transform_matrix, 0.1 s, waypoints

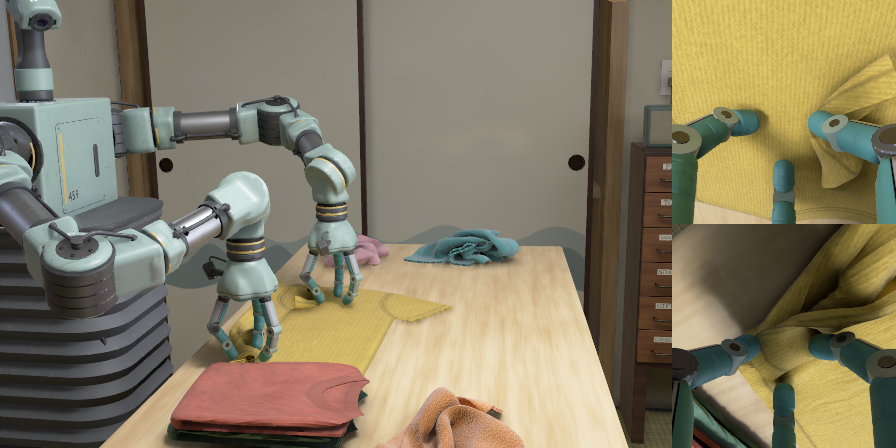R 474 -199 843, 0 0 -100, 87 49 0, 42, tips 0 -29 147, 25 15 147, -25 14 146. L 550 110 843, 1 1 -100, -87 -50 -1, 42, tips 0 29 146, 25 -14 146, -25 -15 146. Base. Camera 850 -1367 1290, -19 96 -20, 98 19 -3
right matrix: -0.495 0.869 -0.002 0.474 0.869 0.495 -0.001 -0.199 0.000 -0.002 -1.000 0.843; gripper: 0.042; thumb: 0.000 -0.029 0.147; index: 0.025 0.015 0.147; middle: -0.025 0.014 0.146
left matrix: 0.496 -0.868 0.006 0.550 -0.868 -0.496 0.005 0.110 -0.002 -0.008 -1.000 0.843; gripper: 0.042; thumb: 0.000 0.029 0.146; index: 0.025 -0.014 0.146; middle: -0.025 -0.015 0.146
base: 0.000 0.000 0.000

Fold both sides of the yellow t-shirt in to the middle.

right matrix: -0.495 0.869 -0.003 0.496 0.869 0.495 0.001 -0.203 0.002 -0.002 -1.000 0.843; middle: -0.026 0.015 0.147
left matrix: 0.496 -0.868 0.007 0.573 -0.868 -0.496 0.005 0.108 -0.001 -0.009 -1.000 0.843; gripper: 0.043; index: 0.027 -0.015 0.146; middle: -0.026 -0.015 0.146
base: 0.000 -0.001 0.000
